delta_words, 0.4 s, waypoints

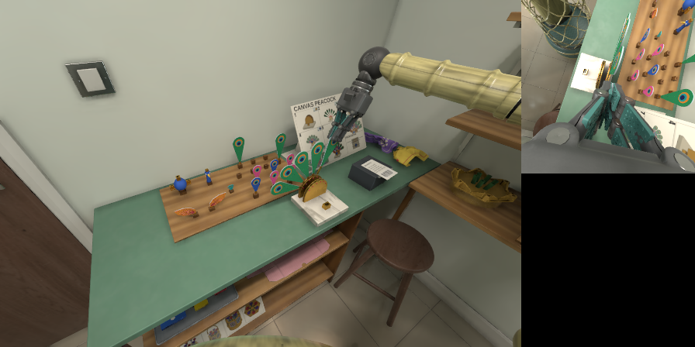R 255 347 632, -35 91 -23, -51 2 86, 2. Base. Head 0 39. Camera 596, 0 63 78, 100 0 0

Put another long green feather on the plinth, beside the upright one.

R left 5 down 15 near 2 tipaway 0 close 2 B500500499
